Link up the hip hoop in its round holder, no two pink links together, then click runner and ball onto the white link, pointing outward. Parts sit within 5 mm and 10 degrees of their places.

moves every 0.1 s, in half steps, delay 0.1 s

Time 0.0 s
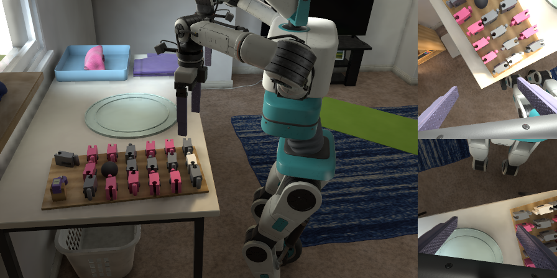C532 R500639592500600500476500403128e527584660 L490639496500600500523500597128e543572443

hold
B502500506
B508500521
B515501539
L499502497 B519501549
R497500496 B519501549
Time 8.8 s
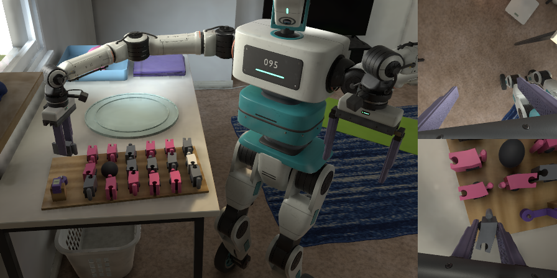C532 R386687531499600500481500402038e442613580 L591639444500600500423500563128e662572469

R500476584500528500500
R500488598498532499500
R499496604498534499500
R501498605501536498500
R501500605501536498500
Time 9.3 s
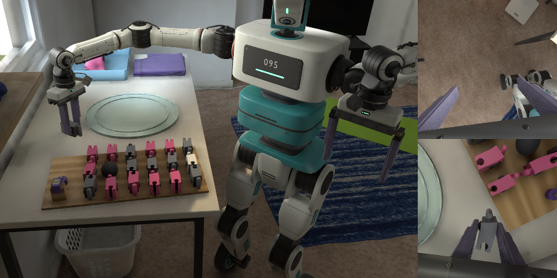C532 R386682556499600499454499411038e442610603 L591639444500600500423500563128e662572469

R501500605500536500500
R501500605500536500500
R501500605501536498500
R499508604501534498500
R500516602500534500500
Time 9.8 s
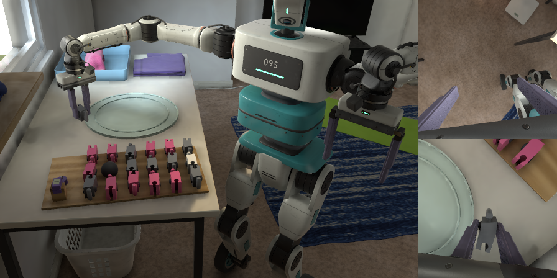C532 R386682584500600500427499432038e449611624 L591639444500600500423500563128e662572469

R501532596500534500500
R501546587500530500500
R498552568502522501500
R497546547502516501500
R500526524
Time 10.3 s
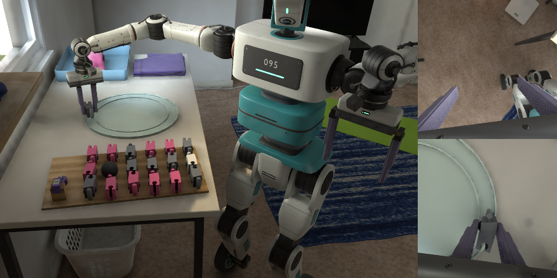C532 R386693607499600500412499453038e455612635 L591639444500600500423500563128e662572469

R501508507500502500500
hold
hold
R501512494
R503522488501500498500
R503524490
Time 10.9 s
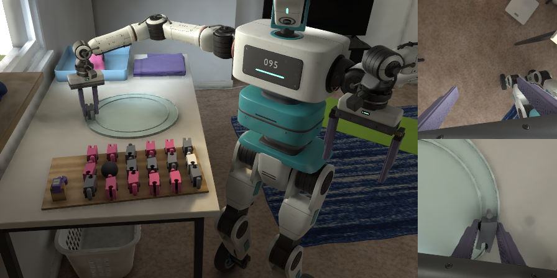C532 R386696608499600500411499455038e455612635 L591639444500600500423500563128e662572469

R500520496
R500512500
hold
hold
R500502500500500500512
hold
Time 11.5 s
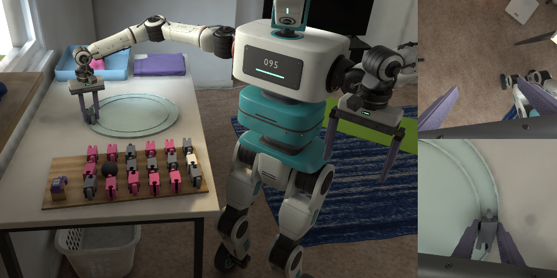C532 R387700607500600500411500455038e454613633 L591639444500600500423500563128e662572469

hold
hold
R500494500
R500464500
R500432496
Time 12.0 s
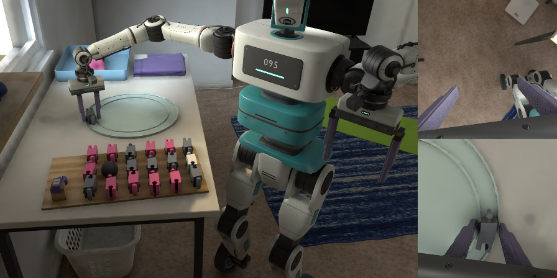C532 R387700607500600500411500455050e454613633 L591639444500600500423500563128e662572469

R507426472500502500500
R515438445500506500500
R522458417500508500500
R525478401501508498500
R527492393501508498500e478492463 Le502500501
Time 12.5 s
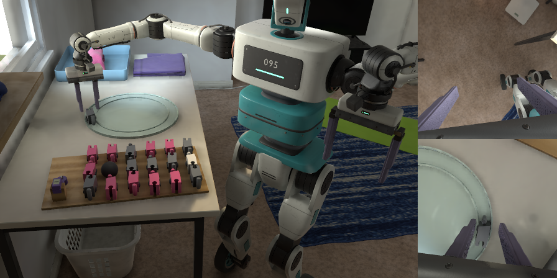C532 R389684596500600500409500459050e455611634 L591639444500600500423500563128e662572469

R528498391500510500500
R528498391498510499500
R531502393498508499500
R529502392498508499500
R527504393500510500500
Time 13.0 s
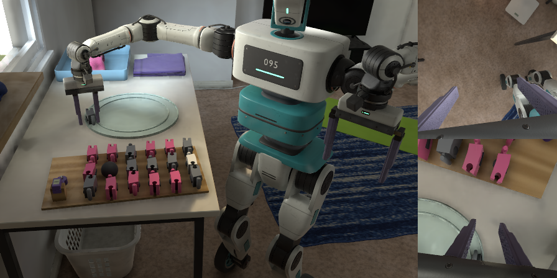C532 R397683567500600500406500466050e448610621 L591639444500600500423500563128e662572469

R526512395500510500500
R527522398498508499500
R523528416498506499500
R516528439499506502500
R508518469
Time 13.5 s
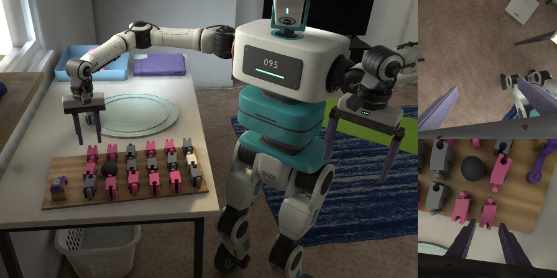C532 R404687539501600501403501474050e442611603 L591639444500600500423500563128e662572469

hold
R500500500
hold
R498504499
R499522502
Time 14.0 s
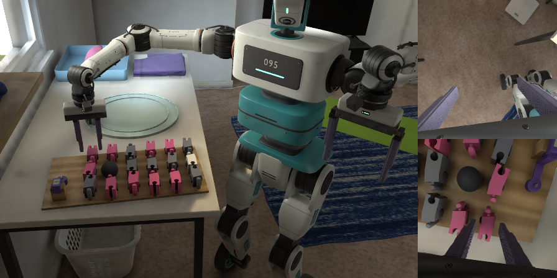C532 R405689535500600500403500476050e442612600 L591639444500600500423500563128e662572469

R499542502498500499500e498506495
R500546500
R500536500
R502522501
R500508500500500500500
